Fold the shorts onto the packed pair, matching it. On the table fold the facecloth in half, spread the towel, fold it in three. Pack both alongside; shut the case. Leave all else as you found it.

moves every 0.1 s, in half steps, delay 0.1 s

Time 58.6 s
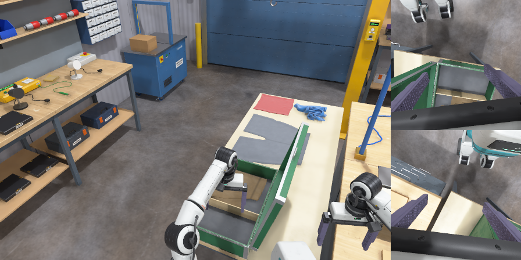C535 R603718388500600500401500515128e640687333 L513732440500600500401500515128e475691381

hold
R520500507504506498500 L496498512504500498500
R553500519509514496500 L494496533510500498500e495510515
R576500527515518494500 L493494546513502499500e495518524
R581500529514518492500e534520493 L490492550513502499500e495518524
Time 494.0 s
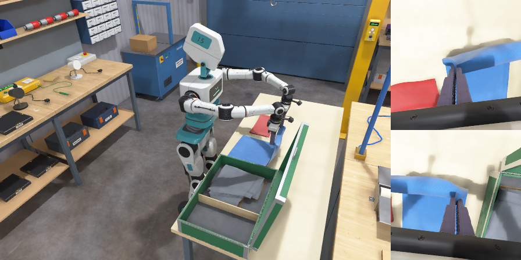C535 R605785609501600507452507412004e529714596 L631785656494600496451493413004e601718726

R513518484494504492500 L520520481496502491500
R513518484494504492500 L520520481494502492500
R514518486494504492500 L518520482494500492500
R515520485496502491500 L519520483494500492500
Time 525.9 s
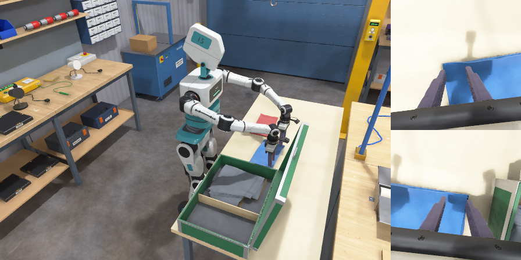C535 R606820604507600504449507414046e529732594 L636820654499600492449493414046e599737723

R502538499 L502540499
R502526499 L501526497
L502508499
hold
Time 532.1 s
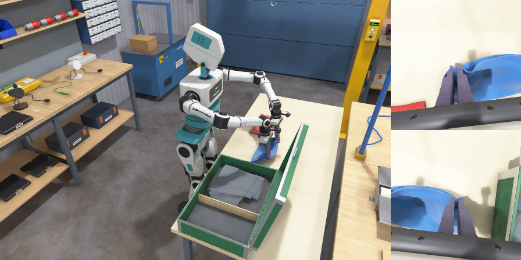C535 R602810612520598496449507414008e522723587 L627810653513598484449492414008e605729737

R501500502
hold
hold
hold
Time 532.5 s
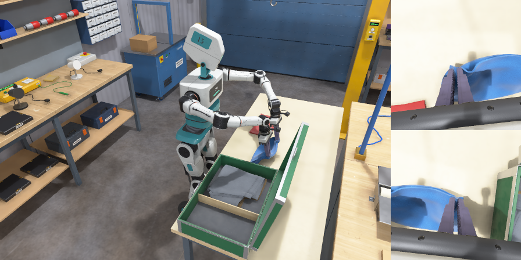C535 R602810613520598496449507414008e522723587 L626809653514598483449492414008e605729737

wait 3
R489488505498500494500 L492486508498500496500
R480476508494502492500 L482474514497500493500
R476470510494502492500 L479468517494498492500
R476470510495500493500e480472489 L481472517495498493500
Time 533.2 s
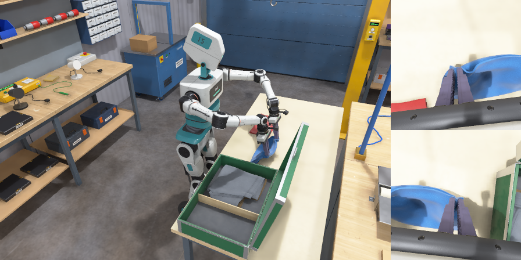C535 R600807614524597494449507414008e519720585 L625807655516597482449493414008e605727740

R476472510495500493500 L481472517497500493500
R479470511494502492500 L478472515497500493500
R476470510494502492500 L479470517496498491500
R476470510496500491500 L481470517494498492500
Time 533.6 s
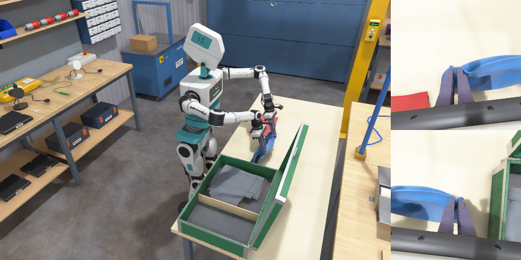C535 R595801616530595490449507414008e515715583 L620800658522595479449493414008e606722747

R478470509497500493500 L480470515495500493500
R479472511495502493500 L480472515497500493500
R480472510495502493500 L482474514497500493500
R481474512496500495500 L482476514498498494500e498478516
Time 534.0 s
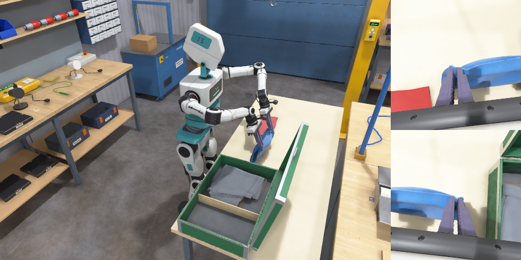C535 R590794618536592487449507414008e510711581 L616794662529593475449493414007e606719752

R483476511497498497500 L482474514498498496500
R483476511498500496500 L484474513498498496500
R485476511498500496500 L484476513498498496500
R485476511497500497500 L484476513498500496500
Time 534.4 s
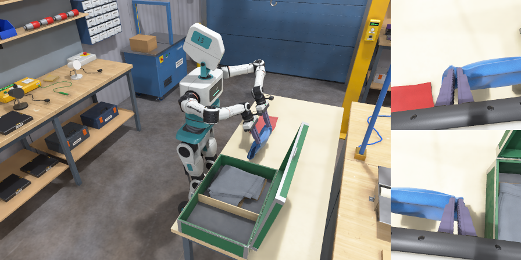C535 R586789621539591485450507414008e508709580 L612788665532591474450493414007e606715755

R483476511496500495500 L481476512498500494500
R484474513498500494500e493480503 L481474512498498494500
R483474511498500496500 L484474513498498496500
R485476511497498497500 L484474513498498496500
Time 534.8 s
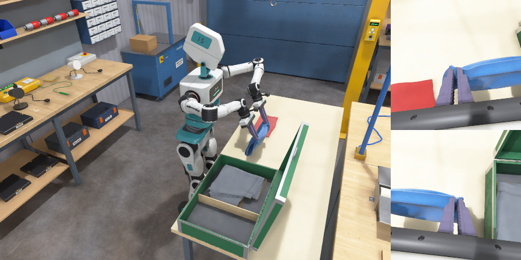C535 R583783623543589483450507414008e506705580 L608783668536589472450493414007e605712758

R488472512 L484472513498498496500
R488468514499500498500 L486468514
R488466514499500498500 L486466514
R488466514 L486466514499498498500
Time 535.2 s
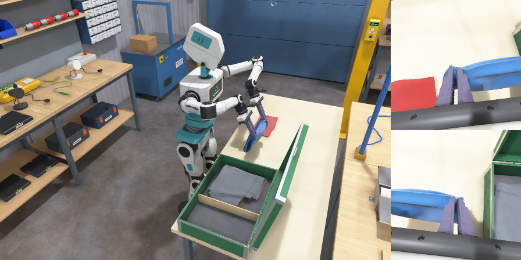C535 R580777626545588482451507413008e504702580 L605776671538588471451493413007e604709760

R488466512497498499500 L486468514
R488468514 L488466514
R488466514499498498500 L486466514502498499500
R490466513e492478508 L486466514499496498500
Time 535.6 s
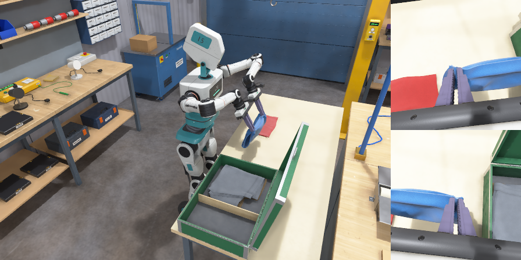C535 R577769629546587482452507413007e503698581 L602769674539587471452493413007e603705763

R489466511e490476506 L486466514e489476511
R488466514500498500500 L489466515
R488466514 L486466514501498497500
R489468511497498499500 L488468512
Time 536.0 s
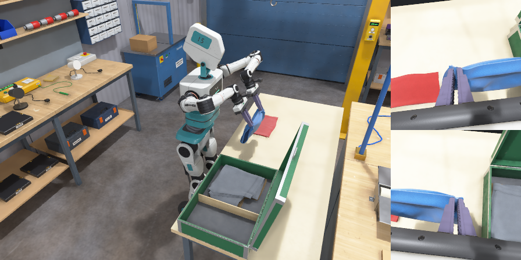C535 R574762632547587482453507412007e501694583 L599761677540587471453492412007e601701766

R494482507 L492480508
R499494503
hold
hold
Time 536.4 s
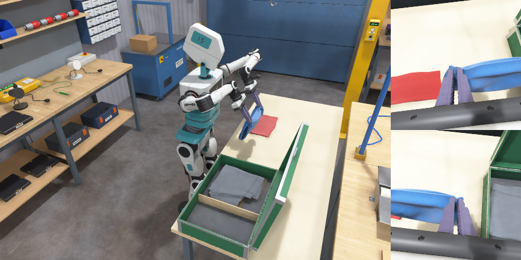C535 R573757634547586482454507412007e500692584 L597757679541587472454493412007e600699766

hold
hold
hold
hold
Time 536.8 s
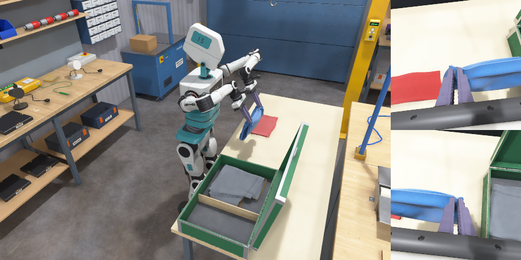C535 R573757634547586482454507412007e500692584 L597757679541587472454493412007e600699766

hold
hold
hold
hold
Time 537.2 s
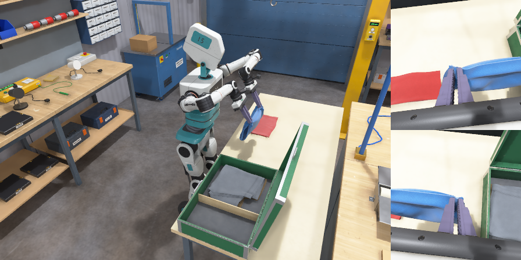C535 R573758634547586482454507412007e500692584 L597757679541587472454493412007e600699766

hold
hold
hold
hold
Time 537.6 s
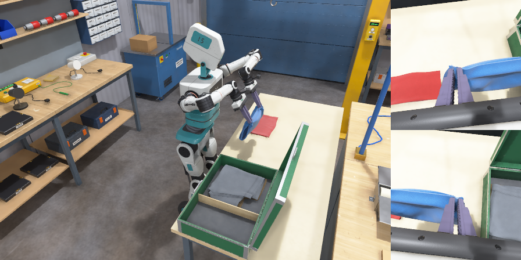C535 R573758634547586482454507412007e500692584 L597757679541587472454493412007e600699766

hold
B500500498
B499500493
B497500485
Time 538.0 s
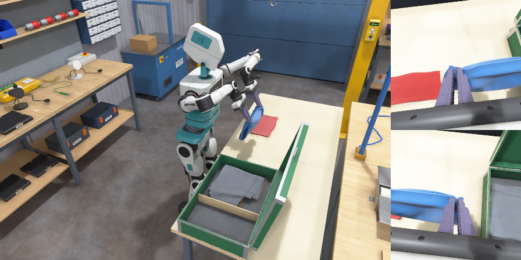C535 R573758633547586481453506412007e500692583 L597757678541587472453493412007e600699766

B496500478
B495500472
B494500466
R497500499 L499500498 B492500459
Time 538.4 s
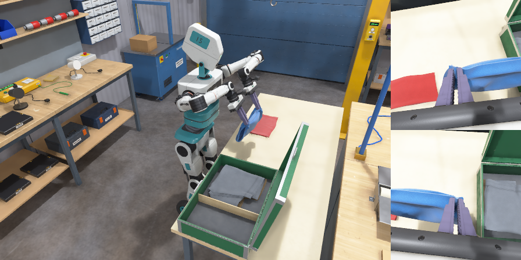C535 R566758628546586478447506415007e491692584 L593757671539587469447493415007e602699760

B491501453
B491501447
R500498500500502500500 B490501442
B489500438
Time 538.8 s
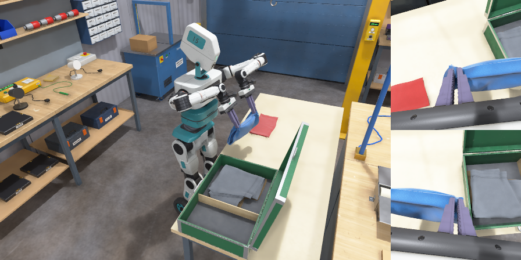C535 R550757620542586472435507424007e470692587 L583757658534587463435493424007e606698745

L497500499498502501500 B488500433
R497500499 B487501429
B486501426
B486501423
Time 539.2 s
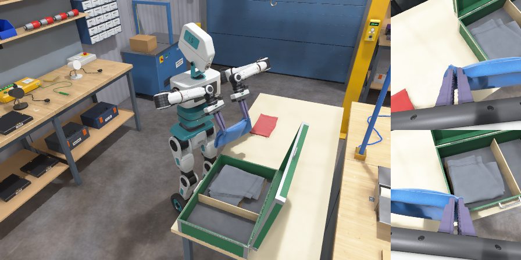C535 R526757612535586464421507440007e442692596 L567757643525587457421493439007e607699724

B486501420
B486501418
B485501417
B485501416
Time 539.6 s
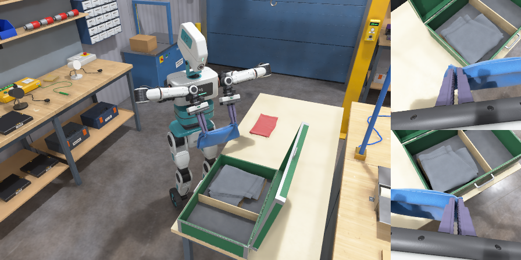C535 R497758610525586456408507461007e412692614 L544757629514587452408493461007e603699699

B485501416
L500498500 B485501417
R500500500500502500500 B485501418
B485501419
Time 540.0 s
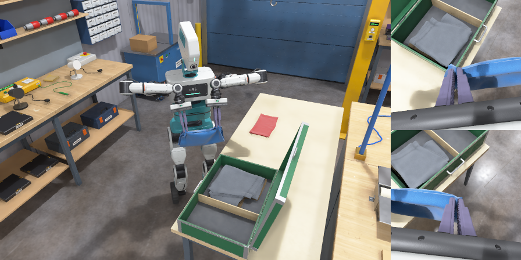C535 R466758615513586451401507485007e385692641 L517757622501587450401493485007e591699674

B486501421
B486501424
B487501427
B488501431
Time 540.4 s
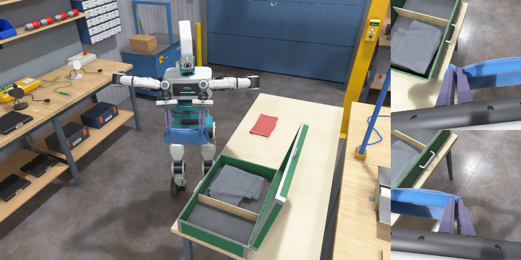C535 R440758627501586449401507510007e368692671 L491757622489587451401493509007e576699654

B488501435
L502500499 B489501439
B490501444
B491500450
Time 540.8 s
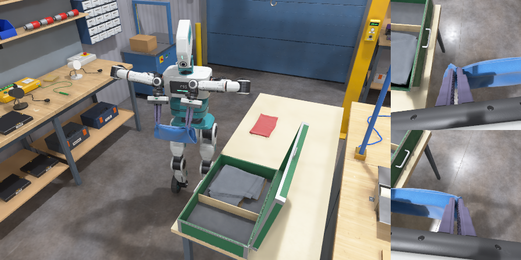C535 R422757641491586450404507529007e359692700 L471757626480587454404493528007e559699641

R502500499 B492500456
B493500462
B494500468
L502500499 B496500475
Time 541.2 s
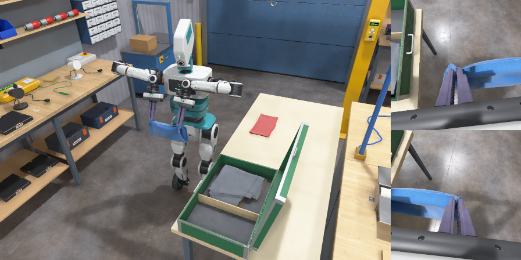C535 R411757652485586452409507541007e356692719 L458757631474586457409493540007e547699634

R499500498 B497500481
R499500498500500500500 B498500488
R502500499 L502500499
B504500499
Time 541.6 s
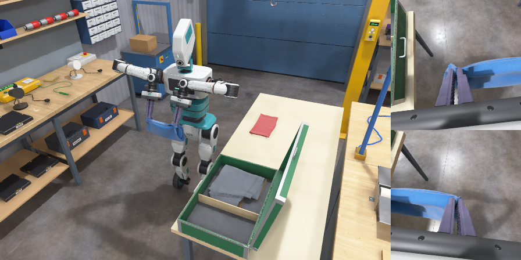C535 R407757656483586452411507545007e356692728 L453757633472586458411493545007e541699631

B511500500
L499502498 B520500500
B529500500
B537500500
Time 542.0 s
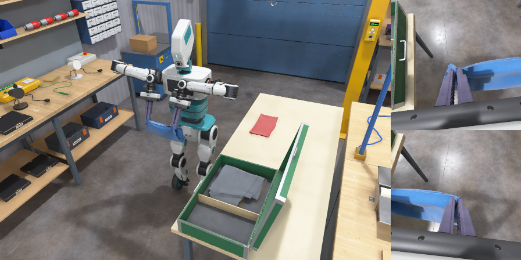C535 R405757651483586452411507545007e354692724 L450757628472586458411493545007e539699627

B544500501
B550500501
B556500500
B560500500
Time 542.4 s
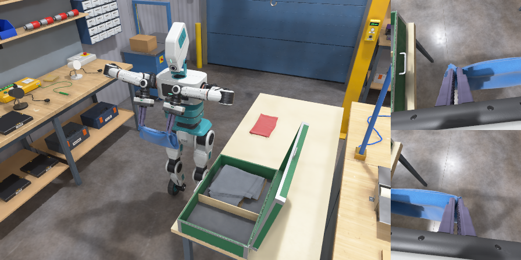C535 R396757633483586452411507545007e346692707 L441757609472586458411493545007e531699611

B564500501
B567500501
B569500500
B570500500
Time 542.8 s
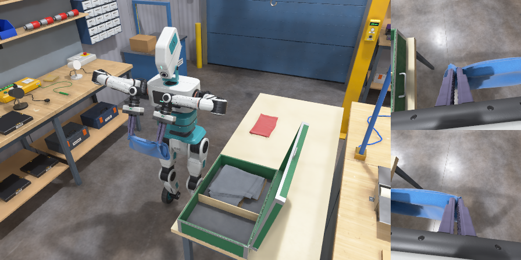C535 R383757607483586452411507545007e333692682 L429757584472586458411493544007e519699586

B569501501
B568501501
B565500501
B561499500
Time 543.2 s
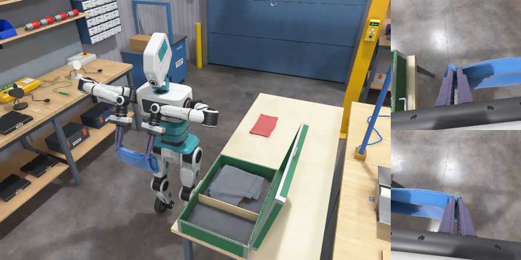C535 R370757579483586452411507545007e320692655 L416757556472586458411493544007e505699559

B556500500
B551500500
B545500501
B537500501
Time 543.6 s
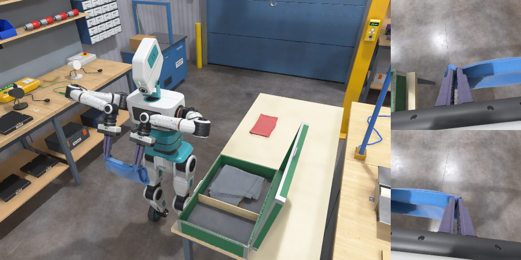C535 R359758558483586452411507545007e308692632 L405757535472587458411493544007e494699536

B529500500
B521500500
B513500500
B506500501
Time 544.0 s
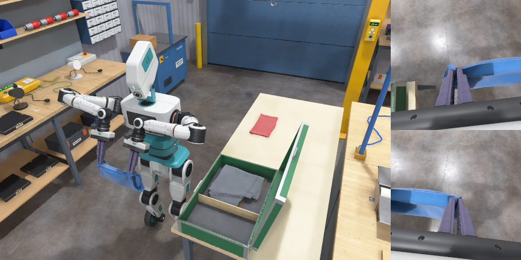C535 R354758547483586452411507544007e302692620 L400757524472587458411493544007e488699524

B503500506
B505500515
B509500525
B513501534
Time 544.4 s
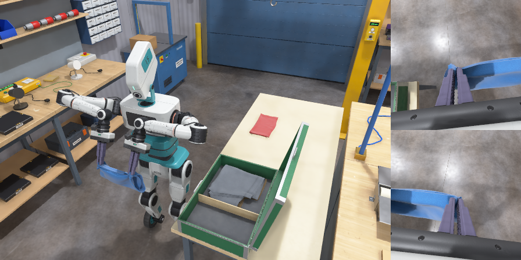C535 R356757544484586451409507542007e302692615 L402757522473586457409493541007e489699524

L501500497 B516501543
R502500499 L504500498500500500500 B519501552
R502500499500498500500 B522501559
R501500497 B524501565
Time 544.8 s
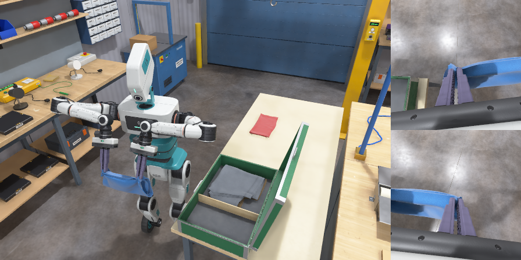C535 R366757528491586450404507529007e302692594 L415757513480586454404493529007e500699527

B525501570
L503500501500498500500 B527502575
B528502578
R502500499 L502500499 B529502580
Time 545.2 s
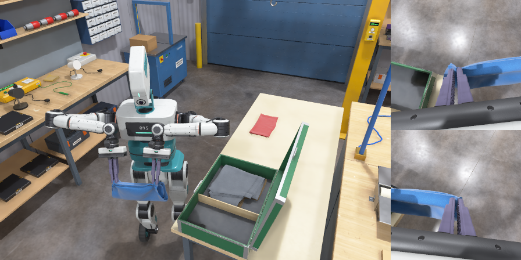C535 R383757509501586449401507510007e309692558 L434757504489586451401493510007e517699535

B529502580
B528502579
B527502577
B527502573
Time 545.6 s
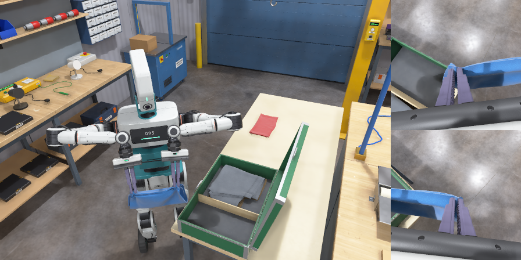C535 R414758489515586452402507482007e326692521 L464757498502586450402492483007e534699548

B525502569
B523502563
B520501557
B518501549
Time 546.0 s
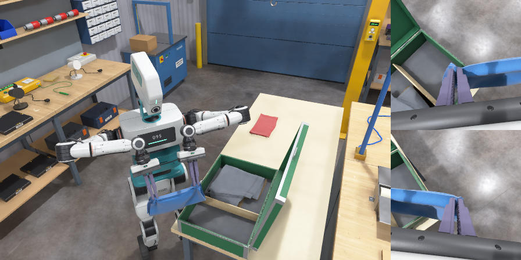C535 R439757480524586456407507463006e348692492 L487757499512586451407492463007e545699563

B515500541
R497500499 L497500499 B511500531
B507500522
B504500512
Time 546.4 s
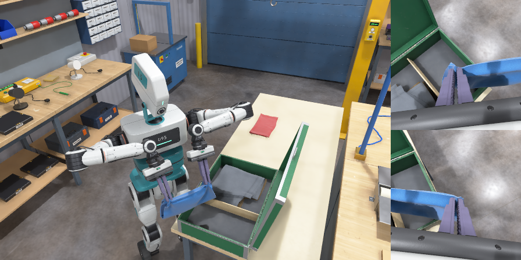C535 R454758477529586459412507452006e364692477 L499757501518586453412492453007e550699573

R496498502
hold
R498500501
hold
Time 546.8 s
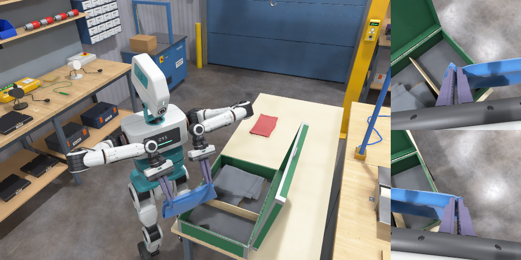C535 R455757477530586459413507451006e366692475 L500757502519586453413493451007e551699574

hold
hold
hold
hold
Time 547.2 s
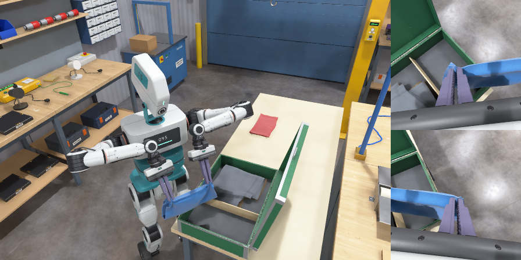C535 R455758477530586459413507451006e366692475 L500757502519586453413493451007e551699574

L500500500
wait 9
R508502508500506500500 L512502497500506500500
R515502515500514500500 L525502492502514499500
R519502520500518500500 L531504491502516499500
R519504520502518499500 L529504492501516502500
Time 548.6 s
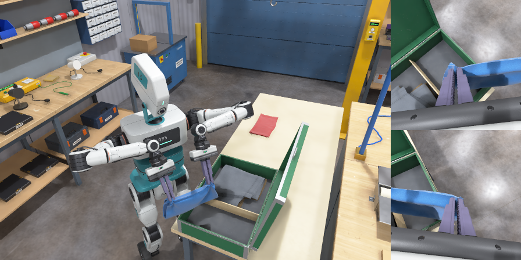C535 R457758479528586458411507456006e371690475 L503757501517587453410493456007e553701577

R517504519503516501500 L527504493500518500500
R517504519503516501500 L527502491502518499500
R518502518502518499500 L527504491502518499500
R518502518502518499500 L527504493500518500500
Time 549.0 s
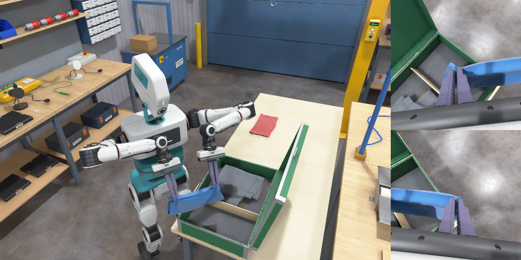C535 R461759483522587456406507468006e382687477 L509758499510587452406493468007e556705583

R518504518503518501500 L529502492500518500500
R517504519502518499500 L527502491502518499500
R519504520502516499500 L524504490502518499500
R520504522502516499500 L524504490502518499500
